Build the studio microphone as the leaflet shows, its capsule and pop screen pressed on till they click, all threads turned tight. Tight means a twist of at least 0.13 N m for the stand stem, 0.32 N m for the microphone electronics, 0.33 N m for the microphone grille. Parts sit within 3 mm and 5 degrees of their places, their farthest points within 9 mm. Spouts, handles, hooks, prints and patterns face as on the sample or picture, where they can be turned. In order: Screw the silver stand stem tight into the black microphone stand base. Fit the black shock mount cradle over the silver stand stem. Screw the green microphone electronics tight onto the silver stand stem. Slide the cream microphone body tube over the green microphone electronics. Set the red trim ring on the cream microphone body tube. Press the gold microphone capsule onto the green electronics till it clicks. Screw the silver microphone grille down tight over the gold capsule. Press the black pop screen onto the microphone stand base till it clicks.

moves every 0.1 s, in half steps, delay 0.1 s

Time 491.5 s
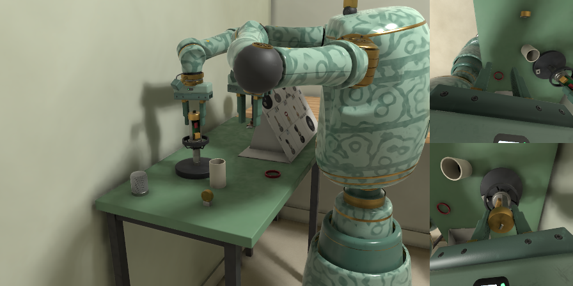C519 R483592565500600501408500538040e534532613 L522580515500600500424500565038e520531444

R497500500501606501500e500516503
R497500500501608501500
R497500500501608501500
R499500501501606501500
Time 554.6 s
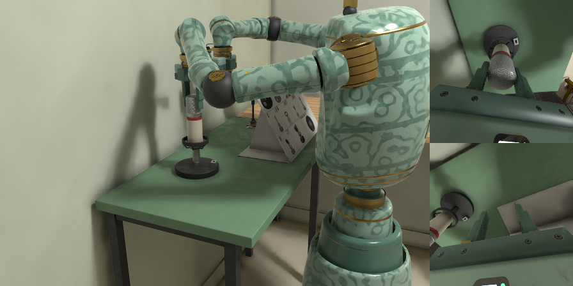C519 R507579614500600500557500582053e557529665 L482579562501600500570499429047e504552499

hold
hold
hold
L500500500499494501500
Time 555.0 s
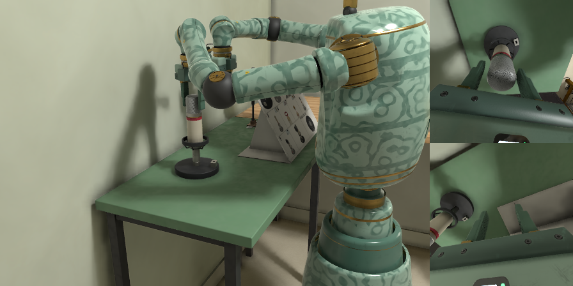C519 R507579614500600500558500582053e557529665 L482579562500600500570500429062e504553500

L500500500500456500500
L501498499500414500500
L501498499500396500500
L503498500501394501500e496472487
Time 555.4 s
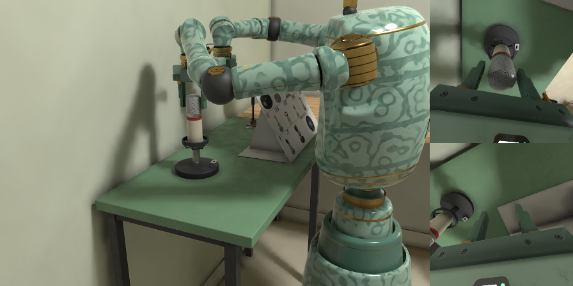C519 R507579614500600500557500582053e557529665 L482579562500600499594499466062e503549498

L501498499501394501500
L501500499501394499500
L500500500500392500500
L500498500501392501500
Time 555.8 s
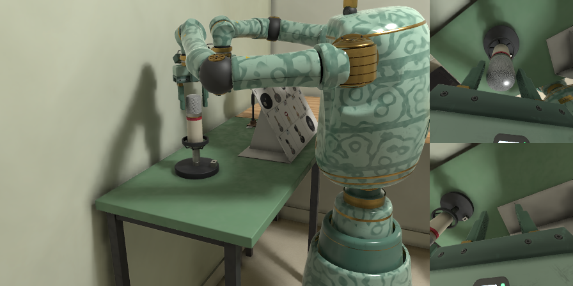C519 R507579614500600500558500582053e557529665 L482580562501600500589500545062e502542495

L501498499501394501500
L501498499500394500500
L501498499500394500500
L501498499501394501500
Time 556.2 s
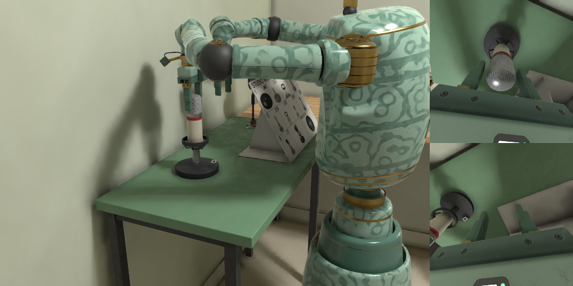C519 R507579614500600500557500582053e557529665 L482579562500600499527501596062e502534494

L503498500501394501500
L500498500500394500500
L500500500500394500500
L501500499500392500500
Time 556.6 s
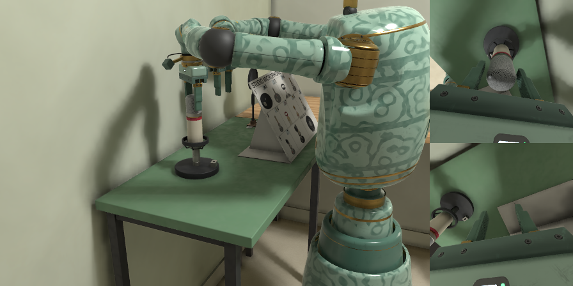C519 R507579614500600500557500582053e557529665 L482579562500600499449501586062e503526493

L501498499501394501500
L501498499501394501500
L503500500500394500500
L503500500500394500500
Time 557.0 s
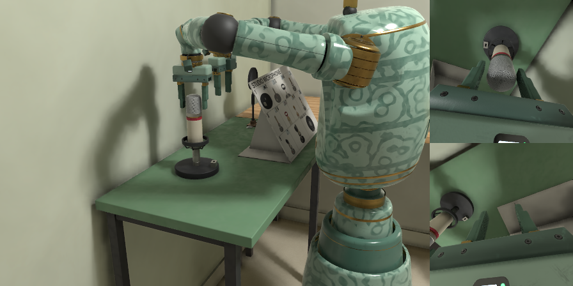C519 R507579614500600500557500582053e557529665 L482580562500600500402500521062e504519494

L501498499501392501500
L501498499501392501500
L501498499500394500500
L500498500500394500500
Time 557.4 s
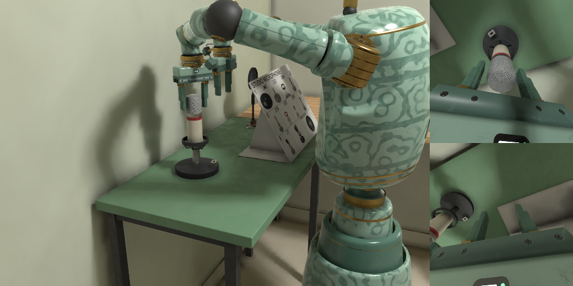C519 R507579614500600500557500582053e557529665 L482579562500600500418500443062e507512495

L500498500501392501500
L501498499501394501500e504490502
L501498499501394501500e500500497
L501500499500394500500e501498501
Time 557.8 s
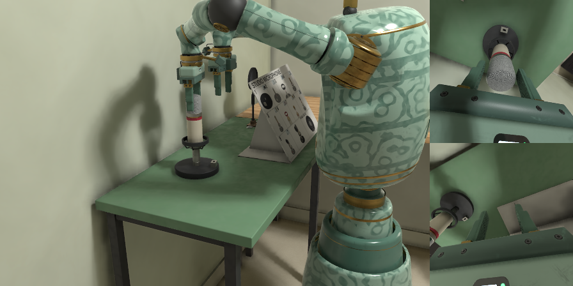C519 R507579614500600500557500582053e557529665 L482579562500600500486500401062e509506497

L501500501500394500500e501498501
L501498501501400501500e497506494
L501498499501438501500
L501500499500478500500
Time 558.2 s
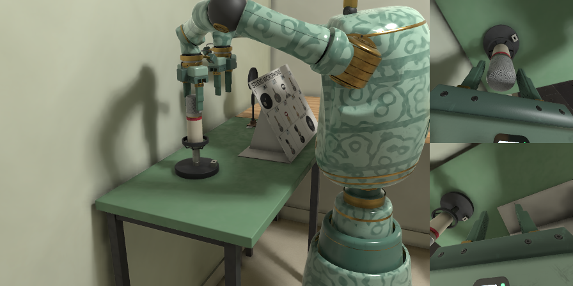C519 R507579614499600500558500582053e557529665 L482579562500600500557500418062e509507497

hold
L500498500500502500479
L501498499
L501500499
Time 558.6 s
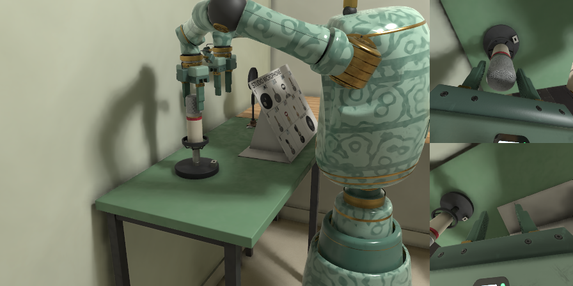C519 R507579614500600500558500582053e557529665 L482579562500600500560500420047e509507498

hold
L501500499500508500500
L501500499500546500500
L503500500500586500500
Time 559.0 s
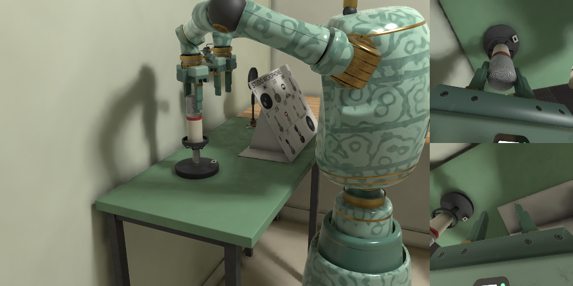C519 R507579614500600500558500582053e557529665 L482579562500600500554500416047e509507497

L503500500500602500500
L503500500499606499500
L503500500499608499500
L503500500499608499500
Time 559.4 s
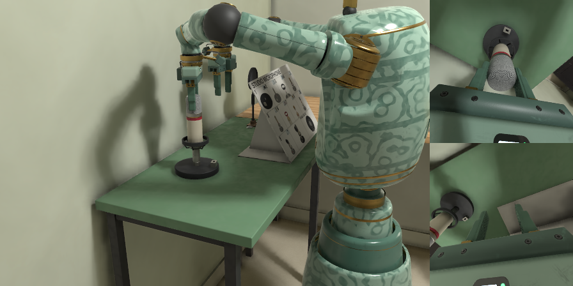C519 R507579614500600500557500582053e557529665 L482579562500600500480500402047e506514495

L503500500499606499500
L503500500499606499500
L503498500499606499500
L503498500499606499500
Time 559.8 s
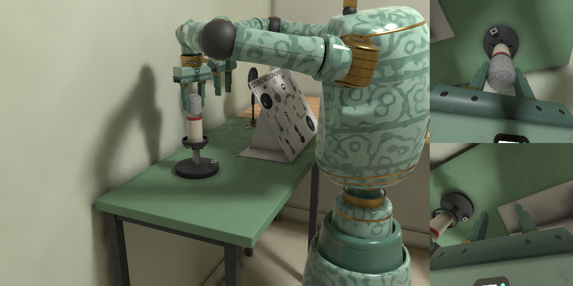C519 R507579614500600500557500582053e557529665 L482580562500600500415500448047e504522493

L503498500499608499500
L503498500497608500500
L503498500497606500500
L503498500497606500500
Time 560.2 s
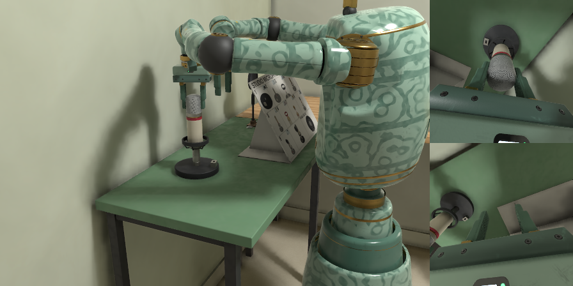C519 R507579614500600500557500582053e557529665 L482580562500600500404500527047e503530493

L503498500497606500500
L503498500497606500500
L503498500499606501500e500538511
L501498501499608501500
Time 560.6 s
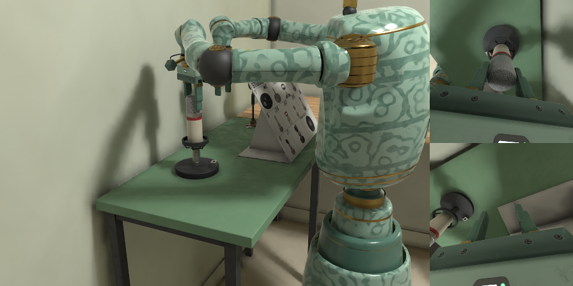C519 R507579614500600500557500582053e557529665 L482580562500600500453500588047e502537494

L501498501499608501500
L501498501499606501500
L501498501499606501500
L501498501499606501500e501512504
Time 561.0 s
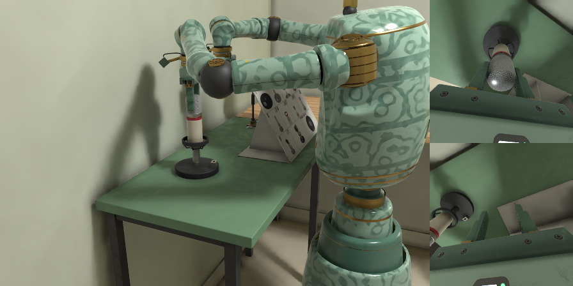C519 R507579614500600500557500582053e557529665 L482580562501600500532500595047e502545496

L501498501499608501500e500502503
L501498501499608501500e500498500
L501498501499606501500e500496500
L501498501500606503500e500498500
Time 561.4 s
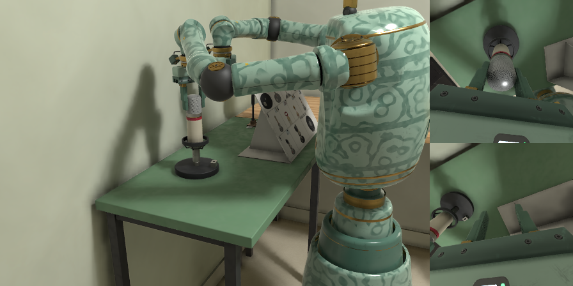C519 R507579614500600500557500582053e557529665 L482580562501600500591499541047e503547497

L501498501500606503500
L501496501500600503500
L501496501500562503500
R503498500 L501496501500522503500
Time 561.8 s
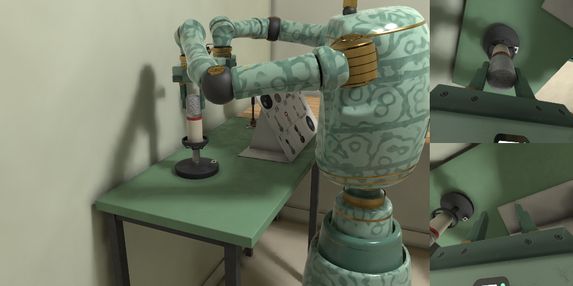C519 R507579614500600500558500582053e557529665 L482580562501600500595499468047e503549498

hold
hold
L501496501500498503515
hold
hold
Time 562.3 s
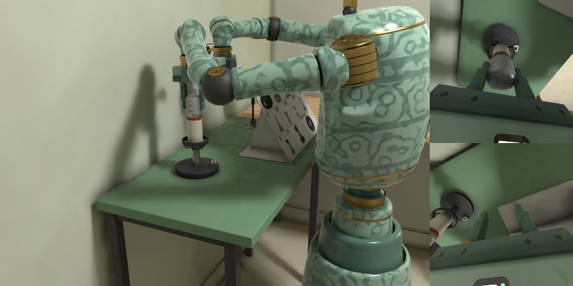C519 R507579614500600500557500582053e557529665 L482580562501600500593499464052e503550498

hold
L501500499500492500500
L501500499500454500500
L500500500500414500500
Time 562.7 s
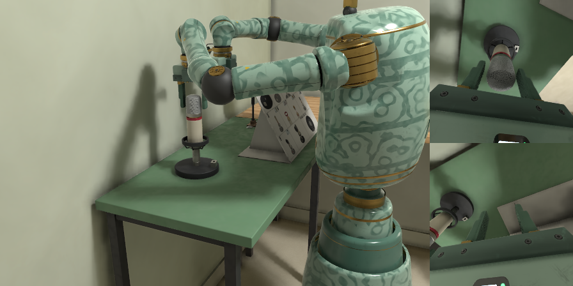C519 R507579614500600500558500582053e557529665 L482580562500600499594500467062e503549498

L500500500501396501500
L501498499501392501500e498472489
L501498499501392501500
L501498499500392500500
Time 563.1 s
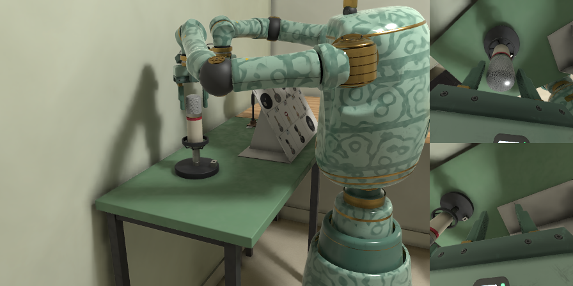C519 R507579614500600500557500582053e557529665 L482580562500600499592500538062e502543496

L501500499501392499500
L500500500503392500500
L500498500501392501500
L503498500500392500500
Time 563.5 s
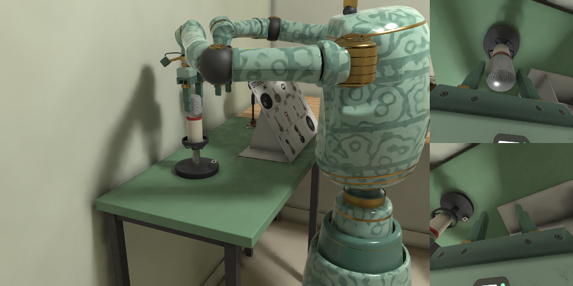C519 R507579614500600500558500582053e557529665 L482580562500600500534500594062e502535494

L503498500500392500500
L501498499500392500500
L501498499500392500500
L501500499500392500500
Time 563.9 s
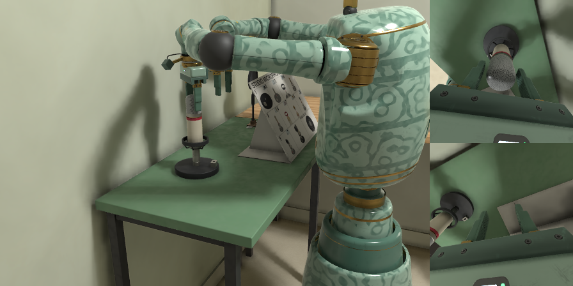C519 R507579614500600500557500582053e557529665 L482580562500600500453500588062e503527493

L501500499501394501500
L501498499501394501500
L501498499500392500500
L500498500500392500500
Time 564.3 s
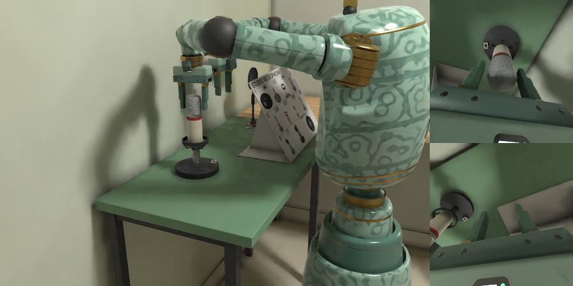C519 R507579614500600500557500582053e557529665 L482580562500600500403500526062e504520494

L501498501500392500500
L501498499500392500500
L501498499501392501500
L501500499501392501500e515460516
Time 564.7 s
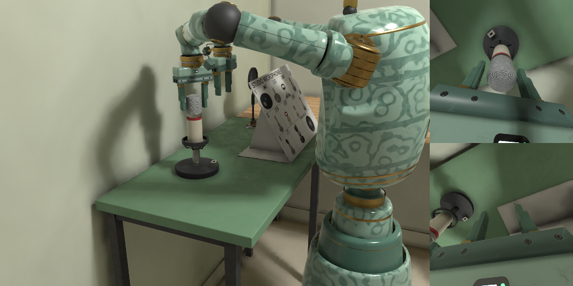C519 R507579614500600500557500582053e557529665 L482580562500600499416500446062e506512496

L501500499500392500500e512470516
L500498500500392500500e504492502
L500498500501392501500e501496501
L501498499501392501500e501496501
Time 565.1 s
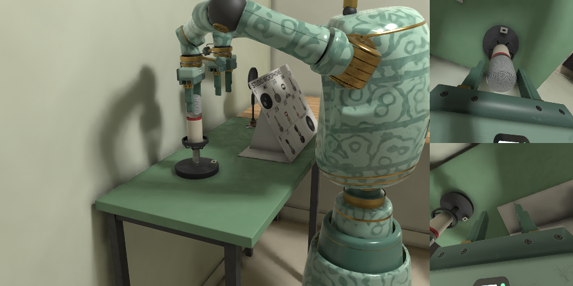C519 R507579614500600500557500582053e557529665 L482580562500600500483500401062e509507498

L503498500501392501500e499502499
L501500499500400500500
L501500499500438500500
hold
